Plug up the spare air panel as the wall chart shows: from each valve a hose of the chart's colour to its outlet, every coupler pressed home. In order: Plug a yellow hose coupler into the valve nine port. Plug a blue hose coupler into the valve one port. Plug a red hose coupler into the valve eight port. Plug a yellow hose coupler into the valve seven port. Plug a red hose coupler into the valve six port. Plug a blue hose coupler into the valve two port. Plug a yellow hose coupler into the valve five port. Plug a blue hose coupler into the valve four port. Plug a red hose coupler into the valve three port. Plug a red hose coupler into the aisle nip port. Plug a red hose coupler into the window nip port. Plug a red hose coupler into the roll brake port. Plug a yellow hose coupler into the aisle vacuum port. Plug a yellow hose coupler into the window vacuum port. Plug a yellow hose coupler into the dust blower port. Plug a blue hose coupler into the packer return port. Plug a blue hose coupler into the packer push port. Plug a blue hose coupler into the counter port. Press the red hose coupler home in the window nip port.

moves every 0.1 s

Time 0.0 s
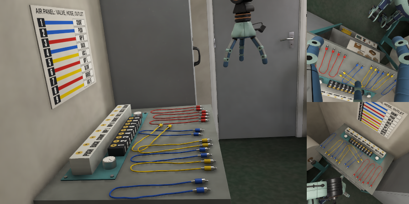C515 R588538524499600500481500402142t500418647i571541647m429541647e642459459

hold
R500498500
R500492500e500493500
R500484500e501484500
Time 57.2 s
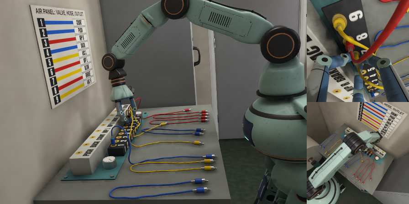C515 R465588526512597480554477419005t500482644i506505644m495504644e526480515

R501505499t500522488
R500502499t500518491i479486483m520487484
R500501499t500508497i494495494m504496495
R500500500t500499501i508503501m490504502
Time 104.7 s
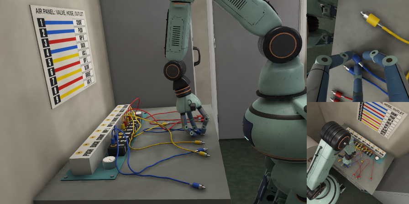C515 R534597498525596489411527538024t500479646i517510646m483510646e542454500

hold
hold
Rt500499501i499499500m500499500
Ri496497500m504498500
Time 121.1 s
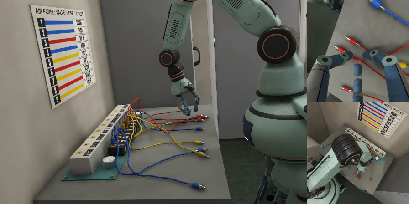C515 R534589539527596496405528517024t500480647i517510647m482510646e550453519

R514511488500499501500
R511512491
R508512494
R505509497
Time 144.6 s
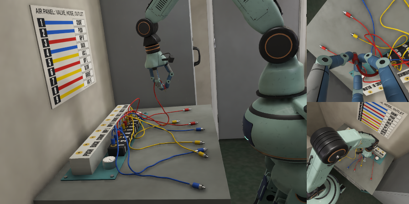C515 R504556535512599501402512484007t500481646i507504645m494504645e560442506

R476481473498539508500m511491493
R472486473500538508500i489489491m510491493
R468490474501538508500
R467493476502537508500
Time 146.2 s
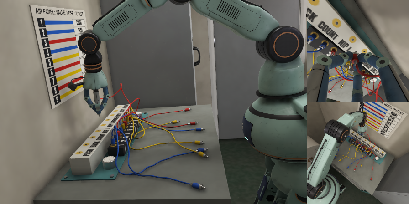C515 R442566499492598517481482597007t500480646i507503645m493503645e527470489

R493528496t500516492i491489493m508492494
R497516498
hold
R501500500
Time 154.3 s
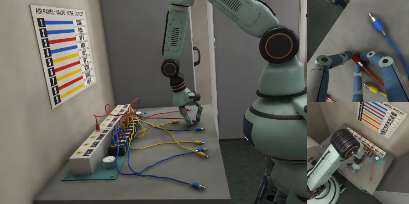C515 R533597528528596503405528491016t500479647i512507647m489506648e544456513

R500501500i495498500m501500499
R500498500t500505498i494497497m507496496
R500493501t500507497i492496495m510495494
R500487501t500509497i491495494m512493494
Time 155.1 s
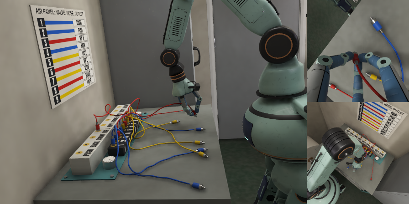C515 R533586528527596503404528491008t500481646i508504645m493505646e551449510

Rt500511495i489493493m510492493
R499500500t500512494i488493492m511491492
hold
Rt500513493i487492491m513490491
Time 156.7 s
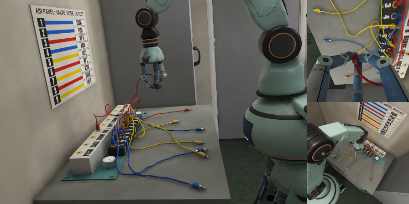C515 R495550512499600501433498574007t500481646i508504645m494504645e566437497

R447492489507531507500
R446495495508530506500t500515493m511489492
R443498498508529505500
R441503501507522504500
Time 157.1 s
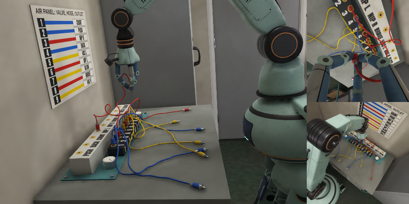C515 R471548511496599514471485595007t500481646i508504645m493504645e552445494

R440510503505514503500
R445522503502507502500
R453535503
R464542502i489491492m510488491
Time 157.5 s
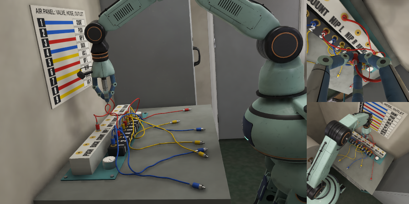C515 R448559513496598517481482597007t500481646i508504645m493504645e533463495

R476543501
R487537500
R493530501
R496518501t500515492m510489492
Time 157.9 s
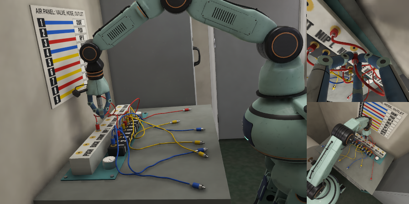C515 R442573513496598517480482596007t500481646i508503645m493503645e524476495

hold
hold
R501500500
Rt500516492i490491493m509489493
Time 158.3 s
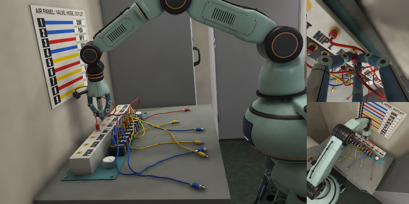C515 R442574513495598517480482596007t500481646i508503645m493503645e524477495

R500504502496500498500
R500509503491500497500
R500509503493500497500
R500506502t500514494i485493491m516492490
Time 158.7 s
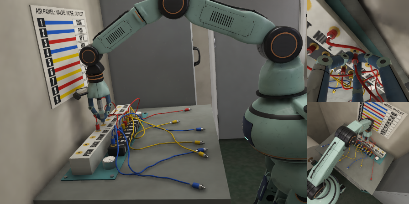C515 R442577514499600509480491597007t500481646i508503645m493503645e522480498

R500505500
R500504500
R500503500
hold
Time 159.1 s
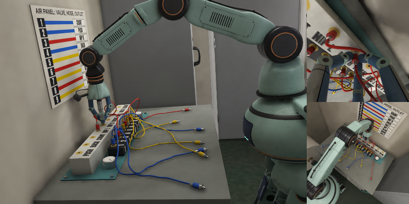C515 R442578513499600509480491597006t500481646i507504645m494504645e522481498

hold
R500506501t500517492i483490488m518489487
R500511501t500525486i474485478m526484477
R500514501t500525485i473484477m527483475
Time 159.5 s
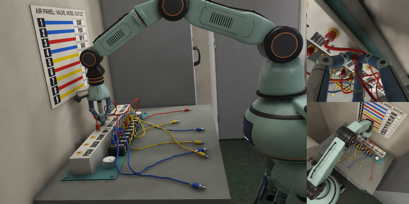C515 R442580513499600509480491597005t500482646i505505644m496504644e521482499

R500515502
R500512502500500500500
hold
hold
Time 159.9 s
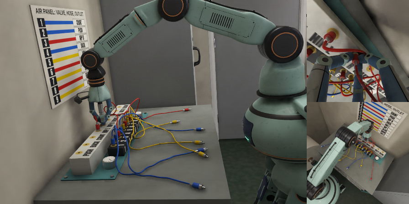C515 R442581513498600508480492598005t500482645i506504644m496504644e521482499

R500506501m526484477
R501502500t500519491i482489486m518488486
R501501500t500507498i498498497m501498497
R500500500t500499501i510505502m488505502
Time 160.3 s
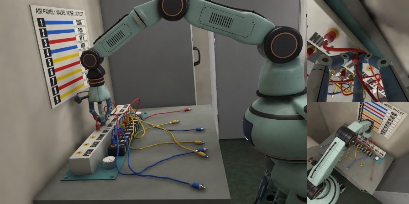C515 R442580513498600508480492598007t500481646i507505644m495505644e521482499

R500496500t500498501i512506502m486506502
R501491500t500498501i513505503m486506503
R501492500i507503502m493504502
Ri502501501m498501501
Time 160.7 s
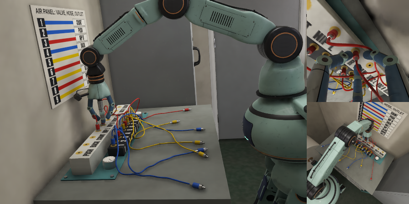C515 R443578513499600509480491598027t500479647i519511647m481511647e522480498

Ri499500500m501500500
hold
R500499500
R500495500
R500491499500499500500
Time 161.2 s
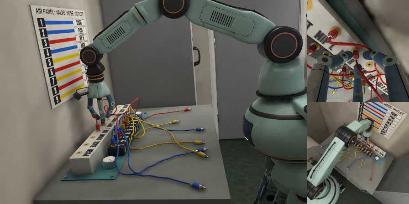C515 R443576513498600509479491597026t500479647i518510647m482510647e522480498

R500487498500494499500
R500484498500485498500
R500483499500470497500
R500484499501456496500
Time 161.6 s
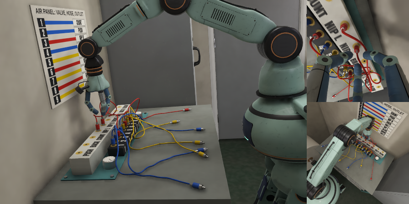C515 R443569513499600509448492585026t500479647i518510647m482510647e524477498

R500485499501448495500
R500485499501445495500
R500485499500446495500
R500485499500447495500t500495500i505503500m495503500
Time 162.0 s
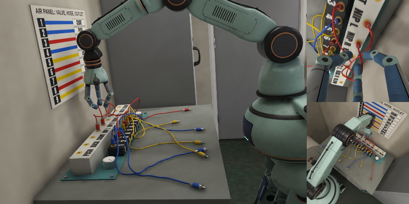C515 R443562512498600508402497519026t500479647i518511647m482510647e525474497

R500484499501447495500t500483500i515508500m485509500
R501483498501449495500
R500480498501461496500t500488499i511506500m489506500
R500478498500475498500
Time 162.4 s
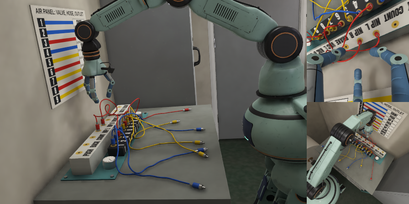C515 R443554511498600509411503455058t500463647i532518647m468519647e527471497

R500480498500488499500
R501483499
R500490499
hold
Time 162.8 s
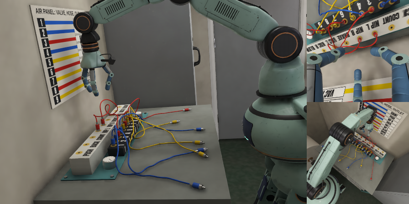C515 R443548511498600509414503449060t500462646i533519647m467519647e528469496

R500500500
R500500500
hold
hold
R509500509t500509501i491495500m509495500
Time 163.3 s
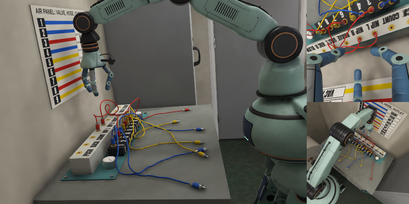C515 R443548511499600509414503449060t500462646i533519647m467519647e528469496

R519501518t500511501i489494500m511494500
R529500527500501499500t500512500i489494500m511494500
R536501533500503497500i495497499m505497499
R541503538501504496500t500509497i490494496m510494496
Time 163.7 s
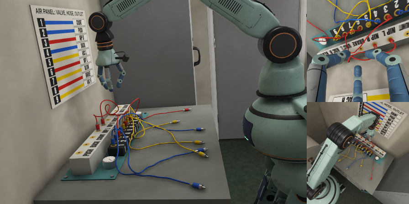C515 R457549523501600509413505452035t500475647i522513647m478513647e536460501

R543504541501505496500t500505500i495497500m505497500
R545506543501507495500t500504498i495497498m505497498
R546508543501507494500t500512495i485492493m515491493
R544511542501506494500t500503499i496498499m504498499
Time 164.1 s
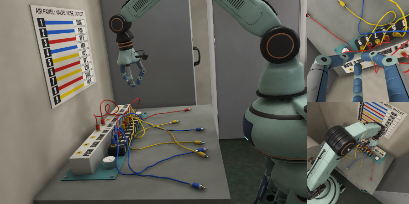C515 R478552542509599509409512460011t500484643i511506642m489506642e545453508

R543513541501506494500t500509497i489494495m511494495
R543516540501507494500t500496503i504502503m496502503
R542519540501507494500t500495503i508504504m492505504
R542523540501507494500
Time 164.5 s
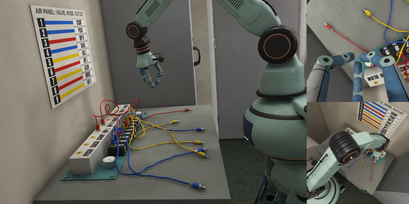C515 R498560559518598508407520470016t500482645i513507645m487508645e550452516

R541527539501507495500t500496502
R537532536500506495500
R534536532500505495500
R530537528501504496500
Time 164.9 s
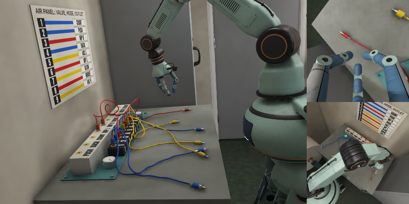C515 R515575574525597506406526478024t500480647i517510646m483510646e550457527

R523534522501503498500
R517530515
R511523510
R506512505
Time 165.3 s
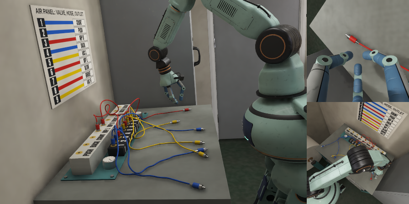C515 R522586580527596506406527480024t500480647i517510646m483510646e549464535

hold
R500500500
hold
R501502499
R512510496500501500500
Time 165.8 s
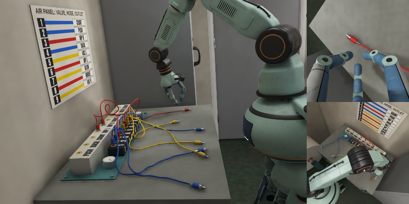C515 R522587580527596506406527480024t500480647i517510646m483510646e549464535

R523519493
R520518495
R512514497
R505510499
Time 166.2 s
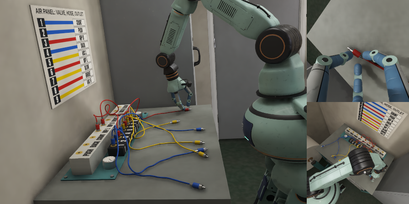C515 R530594578527596506406527481024t500480647i517510646m483510646e549465537

R503507500
R503504501
R504503501
R505503501
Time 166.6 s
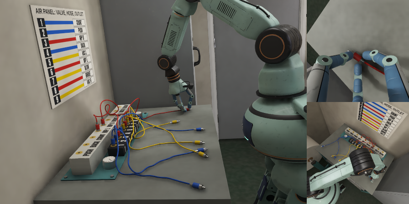C515 R531596578527596506406527481024t500481646i517510646m483510646e549466538

R504504500
R502504500t500498501
hold
Rt500497501
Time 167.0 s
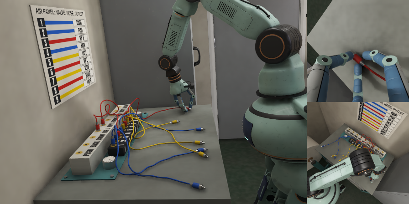C515 R532596578527596506406528481024t500481646i517510646m483510646e549466538

R501503500499500500500
Rt500498501
Rt500499501
Rt500500501i500501500
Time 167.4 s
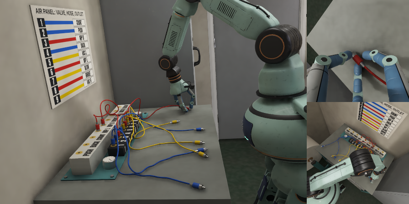C515 R532597578527596505406528481025t500478647i517509646m483510646e550466539

Rt500500501m500500501
Rt500501500i496499501m503498501
hold
Rm504498500
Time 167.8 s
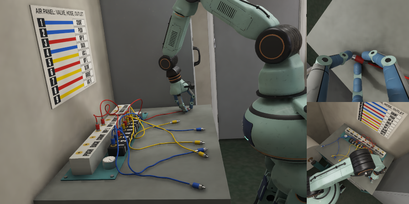C515 R532597578527596505406527481021t500479647i515508647m485508647e550466539

R500502500t500500499i495498500m505498500
Ri495498500m505498500
Rt500507498i493497497m507497497
Rt500516493i483492489m517492489
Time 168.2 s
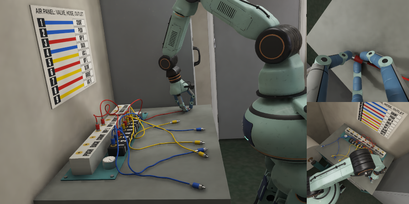C515 R532597578527596505406527481017t500479647i513506647m487506647e550466539

Rt500523488i474486480m526487480
R500499500t500523488i473487480m528486479
R499496500t500520489i476493484m527484479
R499491500t500514492i477496484m522485482
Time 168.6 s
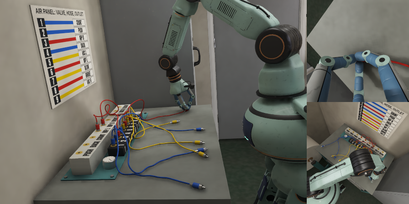C515 R532596578527596505406528481003t500491642i509496642m494506643e550465538

R500487500t500511493i478497486m518486485
R500482500t500512494i478494486m514489489
R500477500t500513493i477494485m515489488
R500482500t500495505i500507505m493501506
